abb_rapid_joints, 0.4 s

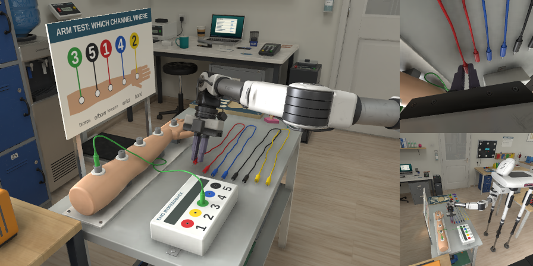R joints -46 99 100 80 98 96 54, 828 158 40, -3 39 -92, -100 -6 1, 10. Torso joints 558. Base. Camera 349 920 540, 48 -77 -42, -85 -53 0
MoveAbsJ [-45.8,99.2,100.2,79.6,97.7,95.7,54.3], vmax, fine, tool0;
g_MoveTo 10.3;
Set_torso [558.3];
Set_base [0.0,0.0,0.0];

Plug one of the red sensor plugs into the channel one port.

MoveAbsJ [-49.9,100.2,91.1,74.5,88.5,99.8,50.7], vmax, fine, tool0;
g_MoveTo 0.0;
Set_base [0.1,-0.1,0.0];
